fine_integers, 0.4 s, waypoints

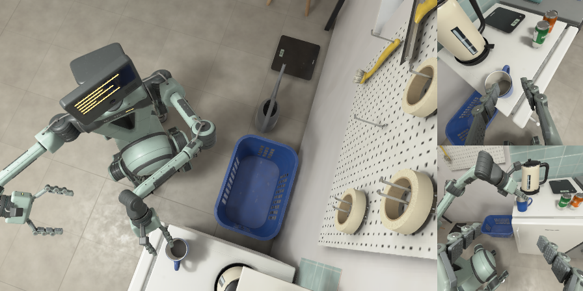R 450 -243 1119, 43 70 -57, 67 -67 -32, 116. L 669 -40 996, 62 -1 -78, 1 -100 3, 50. Camera 722 160 2181, -23 11 -97, 44 90 0
44972,-24331,111941,-22390,-7163,-9267,11599,66904,-3974,99591,29458,299,10300,5034

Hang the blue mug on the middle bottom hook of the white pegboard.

44963,-24319,111948,-22380,-7162,-9264,11598,68455,-3830,98411,29612,598,10767,5033
